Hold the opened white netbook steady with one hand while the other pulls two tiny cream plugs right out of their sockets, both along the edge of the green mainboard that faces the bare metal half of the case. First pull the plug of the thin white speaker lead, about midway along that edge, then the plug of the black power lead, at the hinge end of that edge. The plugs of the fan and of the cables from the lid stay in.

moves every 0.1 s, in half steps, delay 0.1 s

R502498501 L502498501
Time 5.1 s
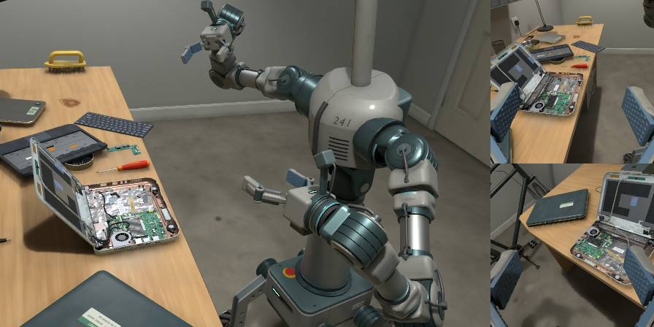C531 R482605552470529409412527538096e499650653 L525615432439507579579515560096e606670415

B504498494
B513492479
B522484462
L490498507 B528479452
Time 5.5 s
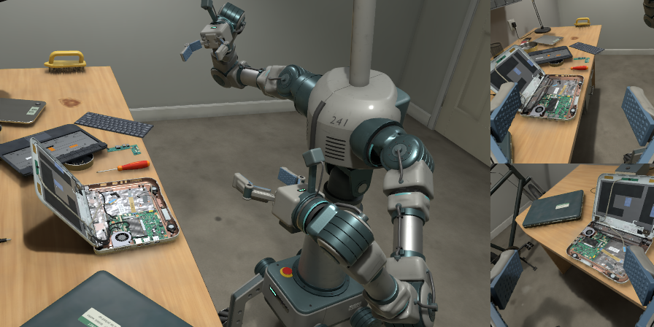C531 R480604556466529411413526542096e500650656 L518615434442506581581515557096e601670415

B528480453
B521485465
B510494483
hold
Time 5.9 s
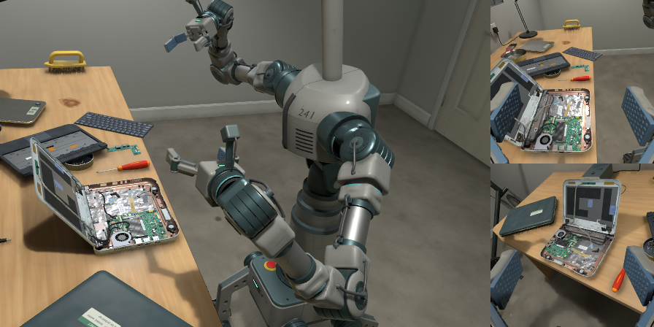C531 R466605575456529415419528551096e500651669 L489615449453507588588514546096e570670418

hold
hold
hold
hold
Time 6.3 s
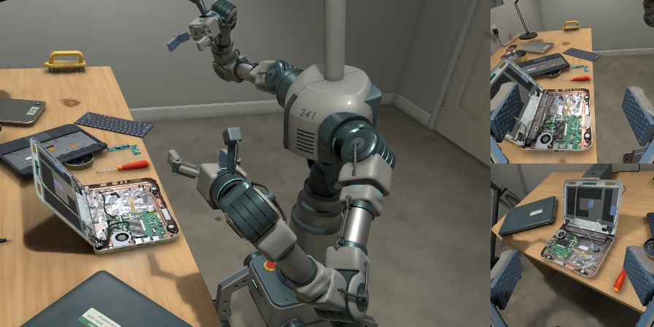C531 R468605572456529415419527552096e501649670 L491615446452506588587514546096e569670417

hold
hold
hold
hold
